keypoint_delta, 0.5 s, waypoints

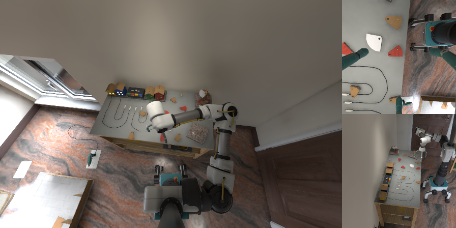R -72 756 257, 0 100 0, -54 0 -84, 148, tips 0 -80 200, 70 40 200, -70 40 200. Base. Camera 964, 0 89 46, 100 0 0

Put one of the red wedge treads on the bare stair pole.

R500542500417501483582500514t500523500i481489500m519489500
